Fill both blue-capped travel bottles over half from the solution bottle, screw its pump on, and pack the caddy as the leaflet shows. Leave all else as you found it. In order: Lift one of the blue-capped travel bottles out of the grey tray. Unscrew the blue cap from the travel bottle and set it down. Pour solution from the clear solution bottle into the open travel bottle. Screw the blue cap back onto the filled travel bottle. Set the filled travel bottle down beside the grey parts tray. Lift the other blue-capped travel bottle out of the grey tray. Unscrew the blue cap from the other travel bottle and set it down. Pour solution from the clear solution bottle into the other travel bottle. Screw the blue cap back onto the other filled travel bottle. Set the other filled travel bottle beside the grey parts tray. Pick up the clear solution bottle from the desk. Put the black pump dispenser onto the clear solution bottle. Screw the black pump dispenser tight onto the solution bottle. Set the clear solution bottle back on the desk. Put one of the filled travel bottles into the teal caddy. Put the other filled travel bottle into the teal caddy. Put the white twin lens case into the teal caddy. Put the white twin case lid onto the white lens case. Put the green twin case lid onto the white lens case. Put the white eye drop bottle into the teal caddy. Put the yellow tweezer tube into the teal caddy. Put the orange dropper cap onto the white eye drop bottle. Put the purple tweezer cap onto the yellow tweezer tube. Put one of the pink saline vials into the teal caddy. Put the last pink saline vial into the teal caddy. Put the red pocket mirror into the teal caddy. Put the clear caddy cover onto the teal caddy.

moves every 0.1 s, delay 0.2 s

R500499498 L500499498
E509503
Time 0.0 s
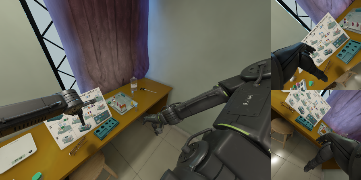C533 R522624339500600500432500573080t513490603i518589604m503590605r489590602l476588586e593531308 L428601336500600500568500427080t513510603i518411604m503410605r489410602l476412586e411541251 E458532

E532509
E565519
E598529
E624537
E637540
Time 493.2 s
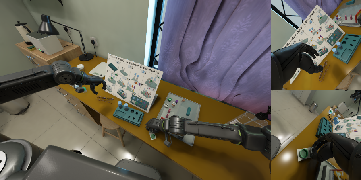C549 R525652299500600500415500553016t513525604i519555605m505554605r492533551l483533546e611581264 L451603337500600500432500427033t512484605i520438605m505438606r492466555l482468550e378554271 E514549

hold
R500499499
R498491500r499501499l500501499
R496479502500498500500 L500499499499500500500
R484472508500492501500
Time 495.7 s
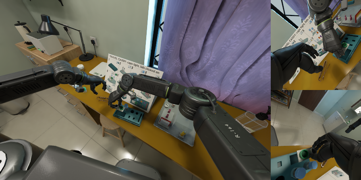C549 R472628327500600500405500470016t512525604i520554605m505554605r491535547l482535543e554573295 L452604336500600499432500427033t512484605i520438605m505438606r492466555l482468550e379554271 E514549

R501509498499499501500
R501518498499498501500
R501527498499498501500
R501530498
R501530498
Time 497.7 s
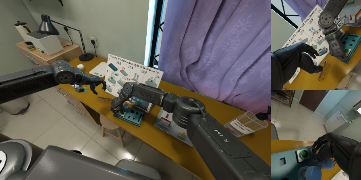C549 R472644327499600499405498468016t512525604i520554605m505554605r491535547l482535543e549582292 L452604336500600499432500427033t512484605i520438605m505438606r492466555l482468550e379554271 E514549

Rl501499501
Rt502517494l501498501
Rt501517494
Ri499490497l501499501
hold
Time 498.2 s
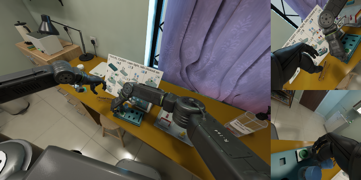C549 R472644327499600499405498468016t513525604i519554605m505554605r492536547l483534544e549582292 L452604336500600499432500427033t512484605i520438605m505438606r492466555l482468550e379554271 E514549

hold
hold
hold
hold
hold
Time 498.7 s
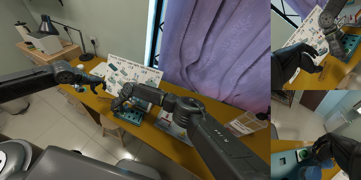C549 R472644327499600499405498468016t512525604i519554605m505554605r492536548l483533545e549582292 L452604336500600499432500427033t512484605i520438605m505438606r492466555l482468550e379554271 E514549

R501499498500499500500
R501499498499498500500
R500499498499497500500
R500502498
R500504498
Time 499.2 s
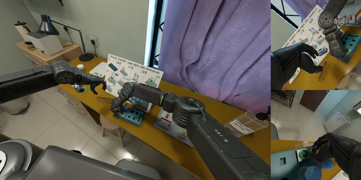C549 R472643327499600498406498467016t512525604i519554605m505554605r492536548l483533545e549582292 L452604336500600499432500427033t512484605i520438605m505438606r492466555l482468550e379554271 E514549

R501506499
R501506499
R501506498
R501504498
hold
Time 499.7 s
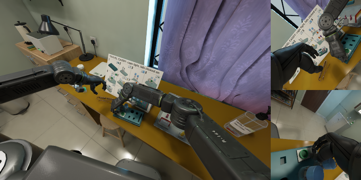C549 R472646327499600497406498465016t512525604i519554605m505554605r492536548l483533545e547584291 L452604336500600499432500427033t512484605i520438605m505438606r492466555l482468550e379554271 E514549

R501501499
Rl500499501
hold
hold
hold
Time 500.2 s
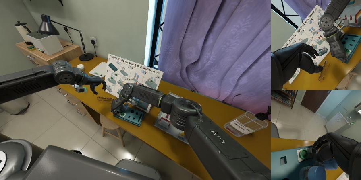C549 R472646327499600497406498465016t512525604i519554605m505554605r492536548l483532545e547584291 L452604336500600499432500427033t512484605i520438605m505438606r492466555l482468550e379554272 E514549

Ri499494498
hold
hold
hold
hold
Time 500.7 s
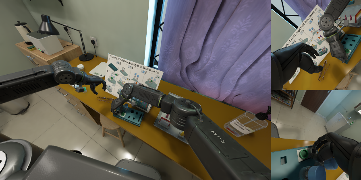C549 R472646327499600497406498465016t512525604i519554605m505554605r492536547l482532545e547584291 L452604336500600499432500427033t512484605i520438605m505438606r492466555l482468550e379554272 E514549

hold
hold
hold
hold
hold
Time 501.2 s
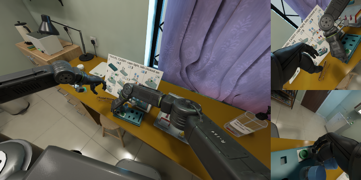C549 R472646327499600497406498465016t512525604i519554605m505554605r492536547l482532545e547584291 L451604336500600499432500427033t512484605i520438605m505438606r492466555l482468550e379554272 E514549

hold
hold
hold
hold
hold
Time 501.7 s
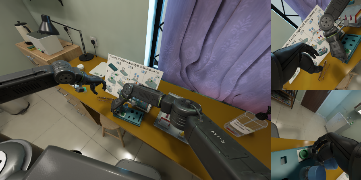C549 R472646327499600497406498465016t512525604i519554605m505554605r492536547l482532545e547584291 L451604336500600499432500427033t512484605i520438605m505438606r492466555l482468550e379554272 E514549

hold
hold
hold
hold
hold
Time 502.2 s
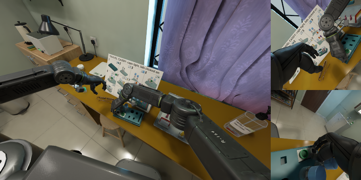C549 R472646327499600497406498465016t512525604i519554605m505554605r492536547l482532545e547584291 L451604336500600499432500427033t512484605i520438605m505438606r492466555l482468550e379554272 E514549

hold
hold
hold
hold
hold
